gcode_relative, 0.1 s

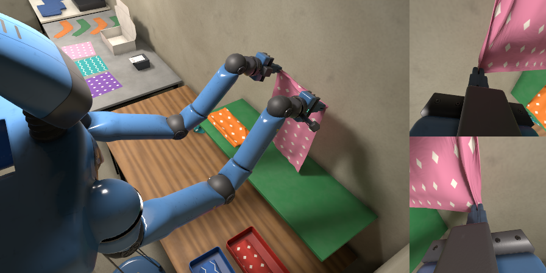R 844 -128 706, 93 0 -36, 36 0 93, 3. L 841 101 732, 93 0 -36, -36 0 -93, 2. Base. Camera 79 -577 1348, 38 59 -72, 85 -52 2

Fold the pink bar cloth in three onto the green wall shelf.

T1 G91 G1 X10.5 Y-0.1 Z-2.5 A-0.2 B0.1 C0.0 S4.5
T2 G91 G1 X10.6 Y0.0 Z-1.8 A0.0 B0.2 C0.0 S0.3
